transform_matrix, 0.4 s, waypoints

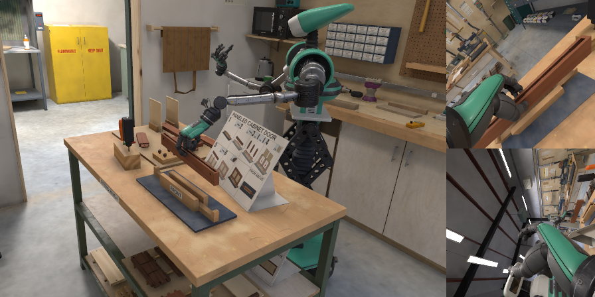R 454 -270 486, -56 33 76, 53 85 2, 70, tips 15 4 124, 24 89 125, 7 89 125, -10 40 66, -21 39 60. L 478 638 180, 4 -1 -100, -85 -53 -3, 13, tips 20 -39 121, 23 -68 124, 5 -65 122, -10 -40 66, -22 -39 60. Base. Camera 224 1880 700, 9 -93 -37, -99 -12 6
right matrix: 0.641 0.526 -0.559 0.454 -0.412 0.850 0.328 -0.270 0.648 0.020 0.761 0.486; gripper: 0.070; thumb: 0.015 0.004 0.124; index: 0.024 0.089 0.125; middle: 0.007 0.089 0.125; ring: -0.010 0.040 0.066; little: -0.021 0.039 0.060
left matrix: 0.528 -0.849 0.038 0.478 -0.849 -0.528 -0.012 0.638 0.030 -0.026 -0.999 0.180; gripper: 0.013; thumb: 0.020 -0.039 0.121; index: 0.023 -0.068 0.124; middle: 0.005 -0.065 0.122; ring: -0.010 -0.040 0.066; little: -0.022 -0.039 0.060
base: 0.000 0.000 0.000

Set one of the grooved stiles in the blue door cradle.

right matrix: 0.640 0.526 -0.560 0.454 -0.413 0.850 0.327 -0.271 0.648 0.021 0.761 0.486; thumb: 0.016 0.004 0.124
left matrix: 0.538 -0.840 0.073 0.479 -0.843 -0.535 0.054 0.664 -0.007 -0.090 -0.996 0.130; gripper: 0.000; thumb: 0.022 -0.071 0.102; index: 0.021 -0.051 0.119; middle: 0.005 -0.051 0.115; ring: -0.010 -0.040 0.065; little: -0.020 -0.039 0.060
